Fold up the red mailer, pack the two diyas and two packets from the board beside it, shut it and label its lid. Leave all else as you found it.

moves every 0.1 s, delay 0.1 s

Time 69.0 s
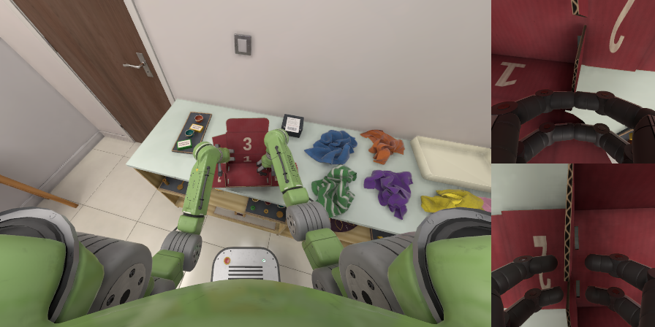C557 R531682354500600500400500499024t518479631i518518630m482519630r482483630e544619279 L476668370516582555402518502000t519506628i518496629m482496630r482506629e454635262 E500557

Rt500504500i500496500m500496500r500505500
Rt500504500i500496500m500496500r500505500
Rt500504500i500496500m500496500r500505500
Rt500504500i500496500m500496500r500505500
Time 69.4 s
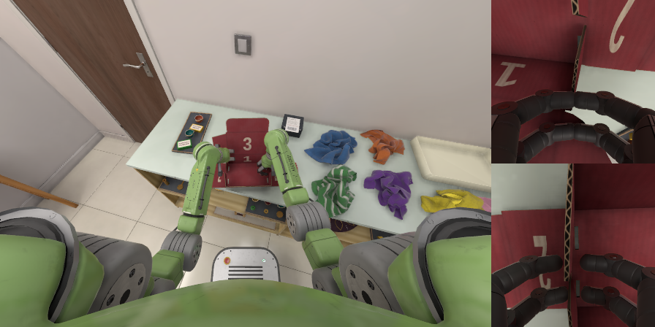C557 R531682354500600500400500499014t518484631i518514630m482515630r482488630e544619279 L476668370516582555402518502000t519506628i518496629m482496630r482506629e454635262 E500557

Rt500504500i500496501m500496501r500505500
Rt500504500i500496501m500496501r500505500
Rt500504500i500495500m500495500r500504500
Rt500504500i500495500m500495500r500501500
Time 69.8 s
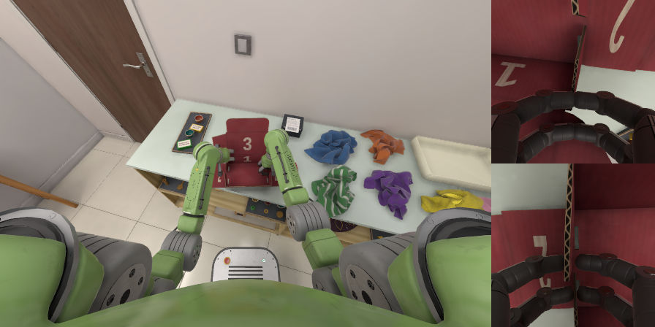C557 R531682354500600500400500499005t518489631i518509631m482510631r482493631e544619279 L476668370516582555402518502000t519506628i518496629m482496630r482506629e454635262 E500557

R499501500t500505500i500495500m500500499
R498504501t500501499i500498499m500497498r500503498
R496507501t500502497i500495496m500494496r500508495
R494509501t500505495i500491493m500490494r500511493
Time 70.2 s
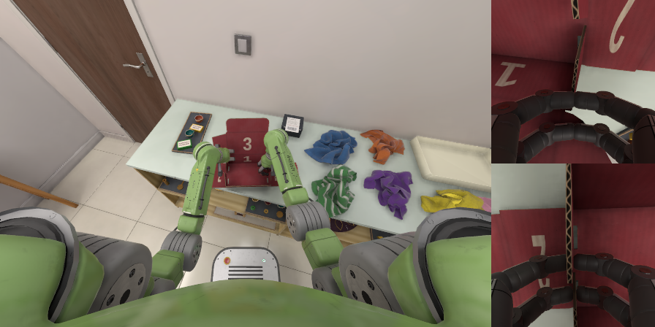C557 R530682355500600500400500499000t518491631i518507631m482509630r482494631e544619279 L476669370516582555402518502000t519506629i518496629m482496630r482506629e454635262 E500557

R494510501t500506496i500491494m500489495r500511494
R494512502
R494515502r500511495
R494516502m500489495 L500509502499500500500
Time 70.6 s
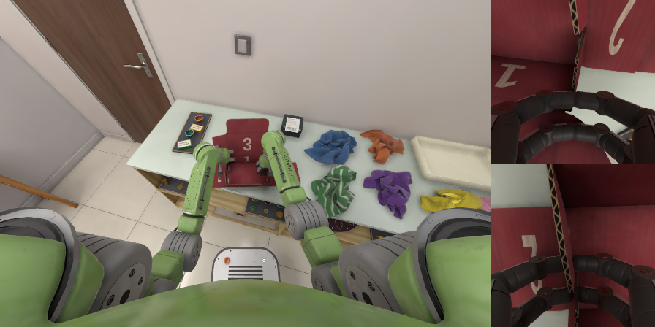C557 R528684356500600501400500499000t518491629i518506630m482509630r482493630e543619281 L476669370516582555402517502000t519506629i518496629m482496630r482506629e454635263 E500557

R494517501 L499509502
R494517501
R494515500
R495512499 Li500521485
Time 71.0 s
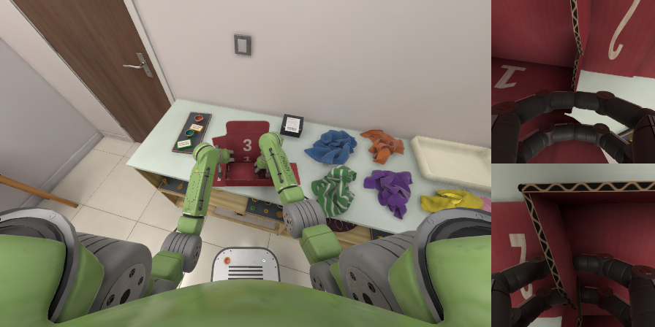C557 R526688357500600501400500499000t518491630i518507631m482509630r482492631e542620281 L476669370516582555402518502000t519506629i518496629m482496630r482506629e454635262 E500557

hold
hold
L500495499
L498483495i500520486m500520485r500479486
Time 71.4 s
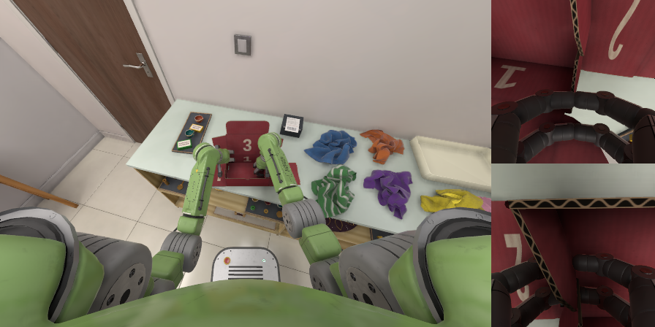C557 R525688357500600502400500499000t518491630i518507631m482509630r482492631e542620282 L476669370516582555402518502000t519506629i518496629m482496630r482506629e454635262 E500557

L493474492498500500500t500494495i500512491m500512491r500486491
L485477485494500500500t500506501i500496498m500496498r500502498
L474481479490501500500t500513502i500485501m500485501r500513501
L464488475486501500500t500514503i500484501m500484501r500514501
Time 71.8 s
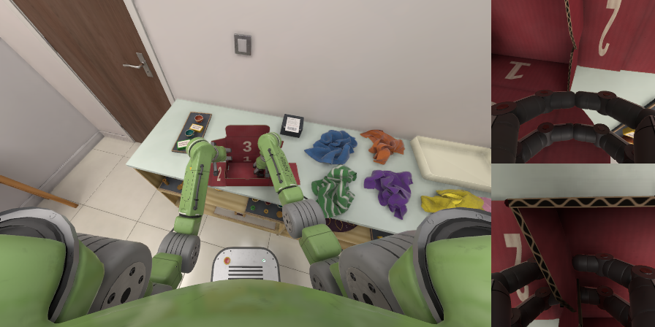C557 R525688357500600501400500499000t518490630i518507630m482509630r482492631e542620281 L472660364516585550402517501000t519509629i518494629m482494629r482507629e453633261 E500557

L459495477484501500500
L458502482483501501500t500504500
L460511490481502501500m500498500
L463518497481503501500
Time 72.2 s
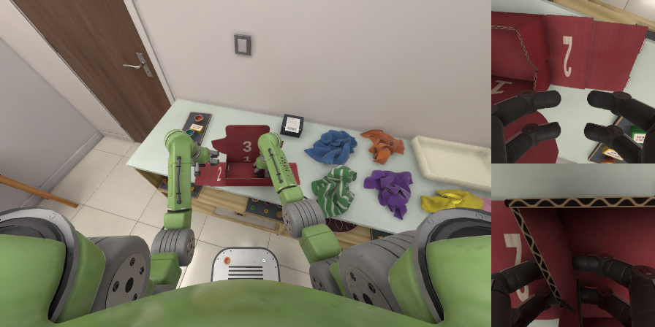C557 R525688357500600501400500499000t518490630i518507630m482509630r482492631e542620281 L456659355516594531401517499025t519521631i518480630m482480631r482520630e451628263 E500557

L466522500482503501500
L469526501485502501500e490495527
L476531501489501501500
L482535500493501501500
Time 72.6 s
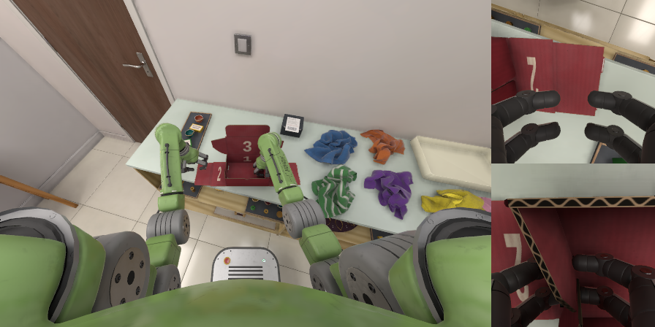C557 R525687356500600501400500499000t518490630i518507630m482509630r482492631e542620281 L443668354516598507401516499025t519521631i518480630m482480631r482520630e446623275 E500557

L486537500495501501500
L488536500497501500500
L492523500499500500500
hold
